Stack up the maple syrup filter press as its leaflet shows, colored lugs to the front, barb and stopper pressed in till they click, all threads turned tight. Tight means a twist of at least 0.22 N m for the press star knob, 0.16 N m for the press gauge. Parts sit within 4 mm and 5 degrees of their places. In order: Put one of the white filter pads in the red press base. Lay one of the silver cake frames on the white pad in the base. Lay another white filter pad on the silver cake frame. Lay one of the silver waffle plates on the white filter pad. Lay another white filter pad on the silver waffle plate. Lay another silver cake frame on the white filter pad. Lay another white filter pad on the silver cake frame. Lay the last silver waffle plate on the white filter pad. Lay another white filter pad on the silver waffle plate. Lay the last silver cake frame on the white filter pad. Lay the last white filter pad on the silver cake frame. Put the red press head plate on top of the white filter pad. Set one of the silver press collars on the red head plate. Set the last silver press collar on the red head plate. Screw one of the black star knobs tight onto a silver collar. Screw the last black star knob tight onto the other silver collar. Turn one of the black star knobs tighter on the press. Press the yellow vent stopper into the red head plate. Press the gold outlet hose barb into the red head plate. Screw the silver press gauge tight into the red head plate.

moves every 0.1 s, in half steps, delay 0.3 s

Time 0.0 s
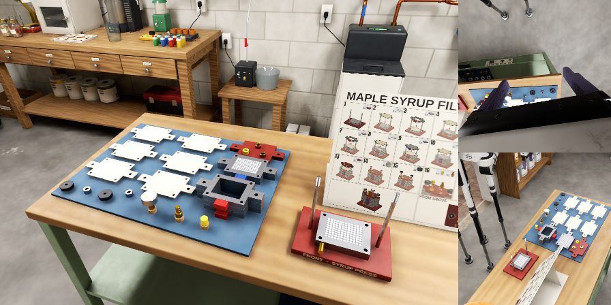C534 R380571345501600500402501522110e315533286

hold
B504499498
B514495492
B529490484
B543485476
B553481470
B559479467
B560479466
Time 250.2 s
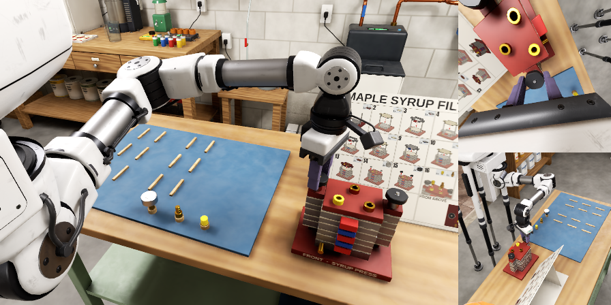C534 R541601366500600500427500432036e456554393

R499502498501620502500
R499502498501618502500
R499502498499618503500
R499502498499618503500
R499502498502618504500
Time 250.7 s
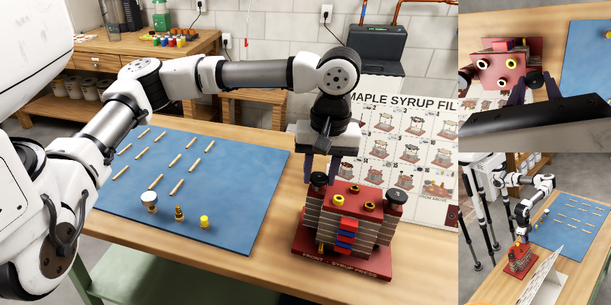C534 R541601366500600500404500528036e456555393

R499502498501618502500
R499502498501616502500
R497502499501582502500
R497502499501538502500
hold
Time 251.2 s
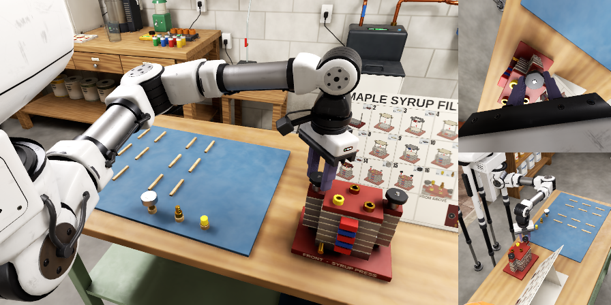C534 R541601366500600500474500596036e456558393

hold
R500500500500500500500
hold
hold
hold
R500500500500500500510
R500500500500500500509
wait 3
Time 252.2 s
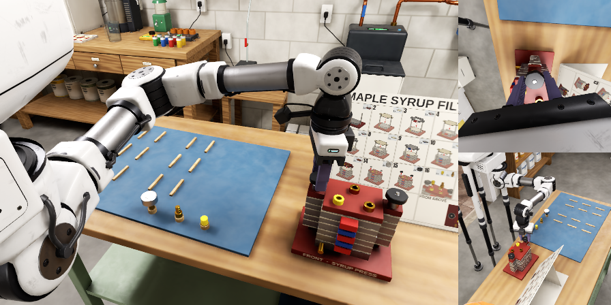C534 R541601366500600500511500599036e457559393

R500500500500472500500
R497502499500428500500
R497502499502394499500
R500500500502382499500
R500500500500382500500
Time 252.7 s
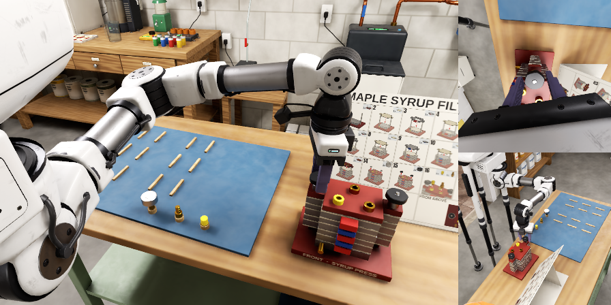C534 R541601366500600500498500600045e457558393

R500500500499382498500
R500500500499382498500
R500500500499382498500
R500500500500382500500
R500500500500382500500
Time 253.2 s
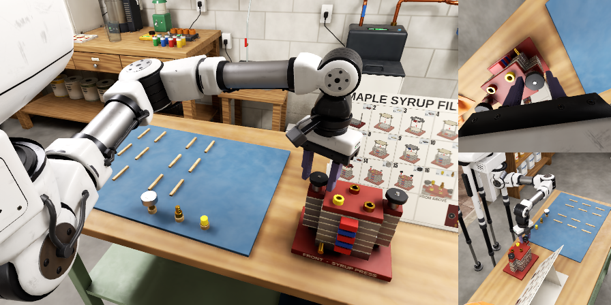C534 R541601366500600500415500552045e456554393

R502500499501382497500e499488498
R500500500501382497500
R500500500499382498500
R500498500499382498500
R500498500500382500500
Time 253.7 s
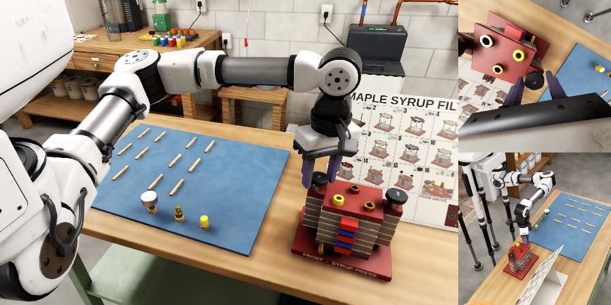C534 R541601366500600500411500454045e455550392

R500500500500382500500
R500500500499382498500
R500500500501382497500
R500500500501382497500
R500500500500382500500
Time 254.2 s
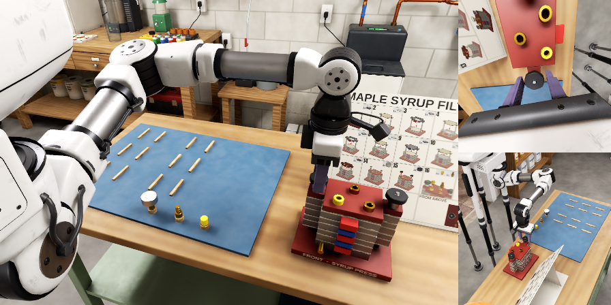C534 R541601366500600500483500401045e454545391

R501498502499382498500
R500500500499382498500e501496497
R500500500499382498500e500502500
R500500500500382500500e502500499
R501498502500382500500e503504501
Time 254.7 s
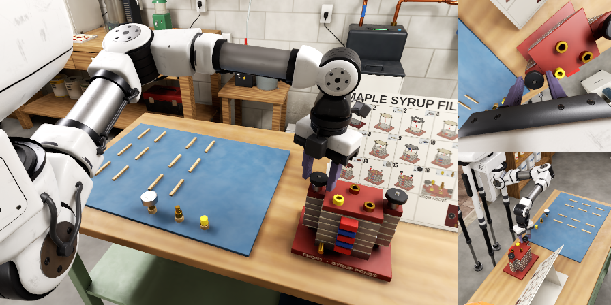C534 R541601366500600500576500435045e454538389

R500500500500382500500
R500502500499382498500e500488496
R500500500502384499500
R499500498500412500500
R500498500500454500500
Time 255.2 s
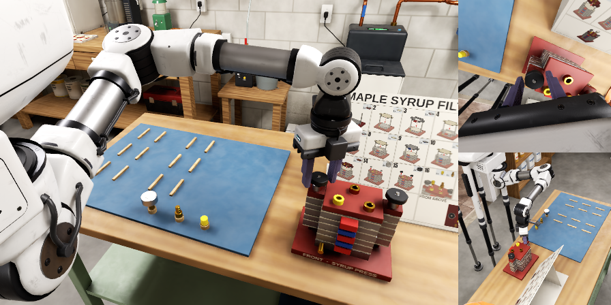C534 R541601366500600500595500531045e454538389

hold
hold
hold
R500500500500500500479
hold
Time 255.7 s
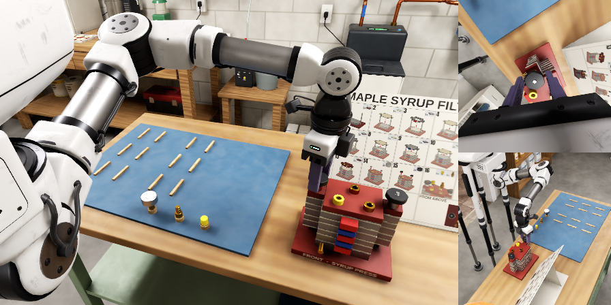C534 R541601366500600500560500580045e454534388

hold
hold
R500500500500512500500
R500500500500550500500
R500502500500592500500
R500502500500614500500
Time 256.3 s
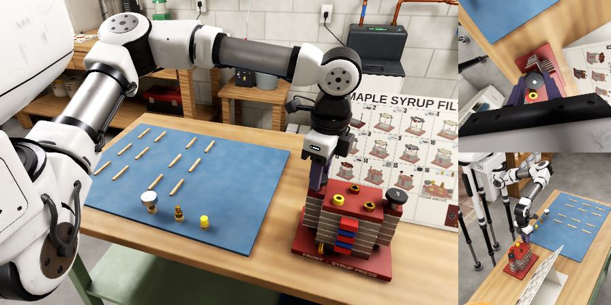C534 R541601366500600500560500580035e454534388

R500502500501618502500e503536512
R500502500501618502500
R500502500501618502500
R500502500499618503500
R500502500499618503500
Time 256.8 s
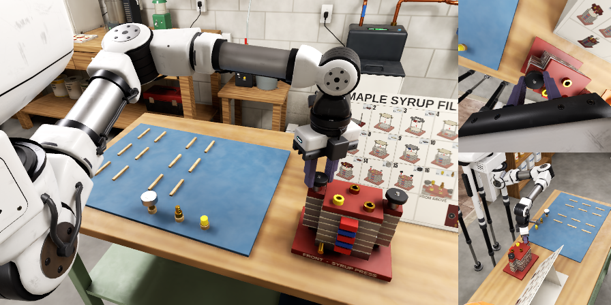C534 R541601366500600500598499520034e454540390

R500502500499618503500
R500502500502618504500
R500502500502618504500
R500502500502618504500e511528504
R502502499502618504500
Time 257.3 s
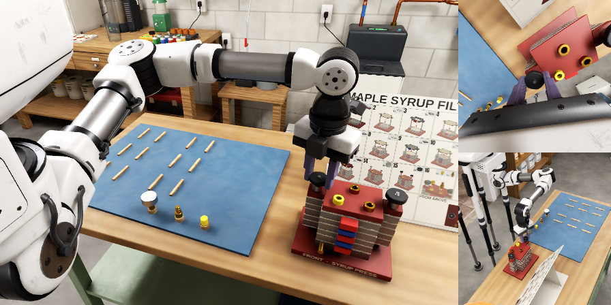C534 R541601366501600499560499420034e454547392

R502502499502618504500
R502502499501618502500
R502502499503620501500
R502502499503620501500
R502502499501618502500
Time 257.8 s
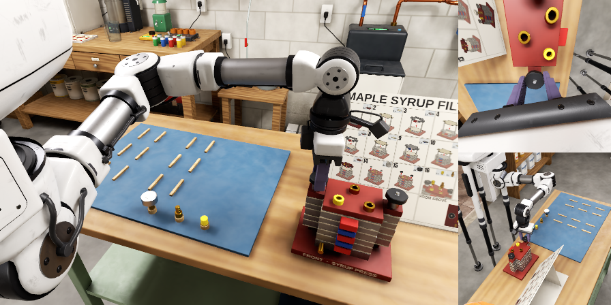C534 R541601366500600499473499404034e455553393

R502502499501618502500
R502502499500618500500
R502502499500620500500e497490499
R502502499501618502500
R503502501501618502500
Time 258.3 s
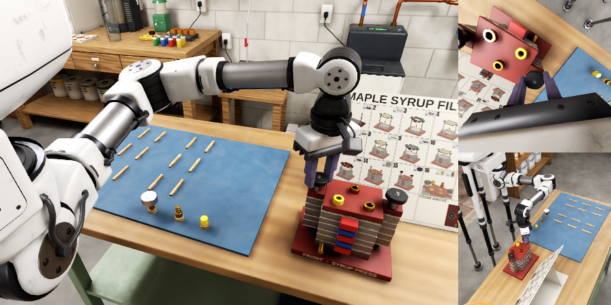C534 R541601366500600499404500474034e456556393

R503502501501618502500
R503502501501620502500
R503502501501618502500
R503502501501618502500
R503502501501608502500
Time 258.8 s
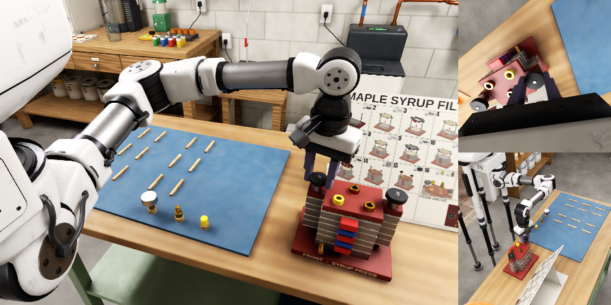C534 R541601366500600500428500569034e456556393

R503502501501568502500
R503502501503528501500
hold
hold
R500500500500500500500
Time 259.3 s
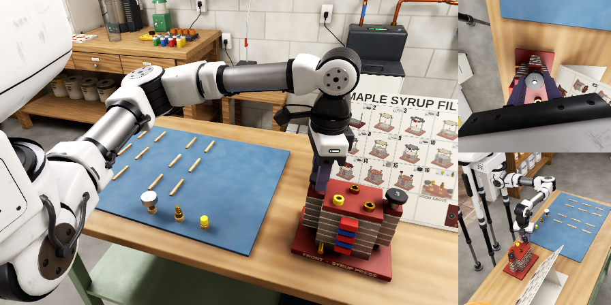C534 R541601366500600499509501600034e457559393

hold
hold
hold
R502500499500500500511
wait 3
R498500501500494500500
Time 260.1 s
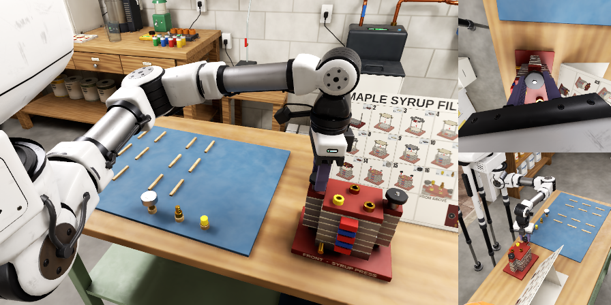C534 R541601366500600499512501599034e456559393

R499502503503456501500
R501502502503414501500
R502502499502388499500
R500500500499382498500
R500500500499382498500
